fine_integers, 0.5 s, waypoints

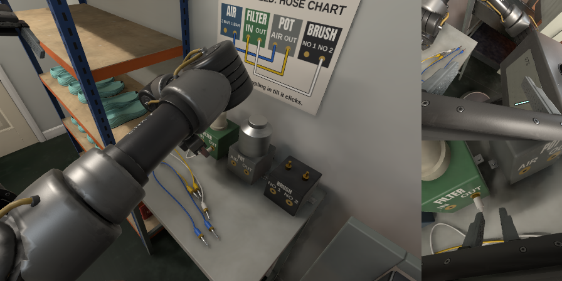R 594 -230 84, 42 -28 -86, -56 -83 -1, 27. L 320 75 463, -24 -83 -50, -96 13 24, 110. Camera 82 -489 631, 69 31 -66, 43 -90 2
59438,-22991,8361,27685,-8484,7585,2677,31981,7488,46254,15208,-15188,5994,11000

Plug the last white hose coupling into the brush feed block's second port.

54069,-25367,8288,22392,-16658,5730,2677,32107,7553,46232,15215,-15176,5995,11000
